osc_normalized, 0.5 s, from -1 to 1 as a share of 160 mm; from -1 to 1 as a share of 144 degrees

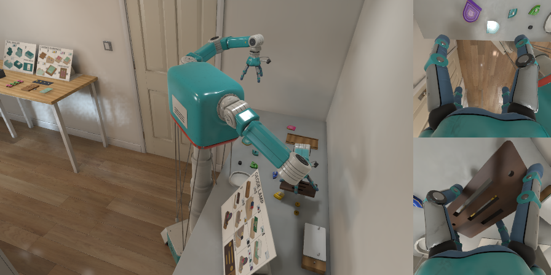R 329 -441 99, 8 -11 -99, -83 -56 -1, 86, tips 0 -50 123, 88 0 116, 0 49 123, -89 0 115. L 423 175 438, 0 0 -100, 0 -100 0, 126, tips 0 73 123, 73 0 123, 0 -73 123, -73 0 123. Base. Camera -541 -1082 1058, 38 73 -57, 89 -45 2

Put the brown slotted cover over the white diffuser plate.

[-0.437, -0.561, 0.046, 0.018, -0.029, -0.270, -0.13, 0.000, 0.000, 0.000, 0.000, 0.000, 0.000, 0.000, 0.000, 0.000, 0.000, 0.000, 0.000, -0.002, 0.000, 0.001, 0.000, 0.000, 0.000, -1.00, 0.000, 0.000, 0.000, 0.000, 0.000, 0.000, 0.000, 0.000, 0.000, 0.000, 0.000, 0.000, 0.000, 0.000, 0.000]
